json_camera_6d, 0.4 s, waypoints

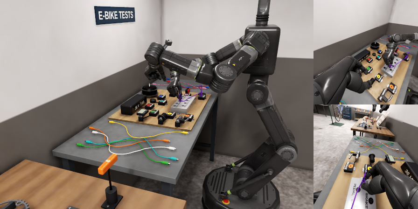R 147 -45 1514, 38 92 7, -59 30 -75, 0, tips 13 36 125, 16 58 127, 7 45 62, -10 43 55, -22 42 50. L 25 -133 1227, 47 64 62, 62 26 -74, 10, tips 15 -29 125, 15 -64 126, 6 -44 74, -10 -40 66, -21 -39 60. Base. Camera 1421, -2 -94 -35
{"right": {"position": [0.147, -0.045, 1.514], "rotation": [0.708, -0.245, -0.662, -0.594, 0.301, -0.746], "gripper": 0.000, "thumb": [0.013, 0.036, 0.125], "index": [0.016, 0.058, 0.127], "middle": [0.007, 0.045, 0.062], "ring": [-0.010, 0.043, 0.055], "little": [-0.022, 0.042, 0.050]}, "left": {"position": [0.025, -0.133, 1.227], "rotation": [0.627, -0.728, 0.278, 0.625, 0.257, -0.737], "gripper": 0.010, "thumb": [0.015, -0.029, 0.125], "index": [0.015, -0.064, 0.126], "middle": [0.006, -0.044, 0.074], "ring": [-0.010, -0.040, 0.066], "little": [-0.021, -0.039, 0.060]}, "base": [0.000, 0.000, 0.000]}

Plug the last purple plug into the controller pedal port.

{"right": {"position": [0.154, -0.040, 1.519], "rotation": [0.678, -0.292, -0.674, -0.592, 0.326, -0.737], "gripper": 0.000, "thumb": [0.016, 0.054, 0.119], "index": [0.019, 0.039, 0.119], "middle": [0.007, 0.045, 0.062], "ring": [-0.011, 0.043, 0.055], "little": [-0.022, 0.042, 0.050]}, "left": {"position": [0.025, -0.133, 1.227], "rotation": [0.626, -0.728, 0.277, 0.625, 0.257, -0.737], "gripper": 0.010, "thumb": [0.015, -0.029, 0.125], "index": [0.015, -0.064, 0.126], "middle": [0.006, -0.044, 0.074], "ring": [-0.010, -0.040, 0.066], "little": [-0.021, -0.039, 0.059]}, "base": [0.000, 0.000, 0.000]}
